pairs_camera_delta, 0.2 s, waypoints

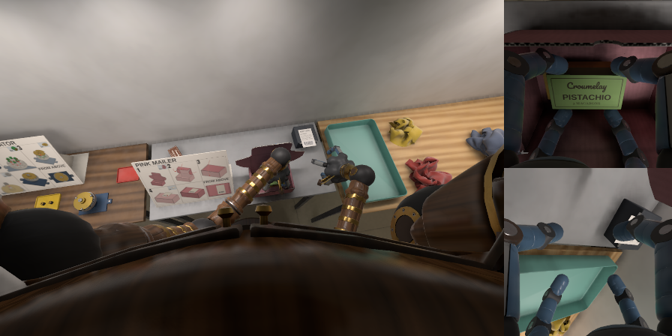R 370 -20 983, -8 -18 98, 22 -96 -15, 92, tips 0 -56 179, 56 0 179, 0 56 179, -56 0 179. L 116 61 1067, 0 37 93, -59 75 -30, 83, tips 0 53 178, 51 3 178, -3 -50 178, -51 -3 178. Base. Camera 1066, 0 -37 -93

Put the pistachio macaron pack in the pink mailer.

R: position x=+0 y=+1 z=+0 grip=+1 thumb thumb_x=+0 thumb_y=+0 thumb_z=+0 index index_x=+0 index_y=+0 index_z=+0 middle middle_x=+0 middle_y=+0 middle_z=+0 ring ring_x=+0 ring_y=+0 ring_z=+0 | L: position x=+0 y=+0 z=+0 rotation rx=+0.1 ry=-0.1 rz=-0.5 grip=+4 thumb thumb_x=+0 thumb_y=+2 thumb_z=+0 index index_x=+2 index_y=-1 index_z=+0 middle middle_x=+1 middle_y=-2 middle_z=+0 ring ring_x=-2 ring_y=+1 ring_z=+0
